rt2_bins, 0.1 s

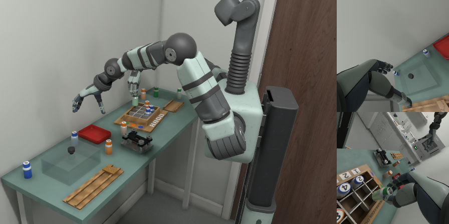R 503 -441 147, -2 4 -100, 9 99 4, 17, tips 13 24 104, 20 54 106, 5 53 106, -9 36 47. L 561 28 271, 0 0 -100, -100 0 0, 81, tips 13 10 103, 18 -89 104, 3 -89 105, -11 -90 102. Base. Camera 157 1059 825, 10 -89 -45, -99 -15 8

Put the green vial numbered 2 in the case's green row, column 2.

0 129 127 127 129 128 129 248 128 125 129 128 129 128 128 129 128 128 128 128 128 128 128 128 128 128 0 128 128 128 128 128 128 128 128 128 128 128 128 128 128 128
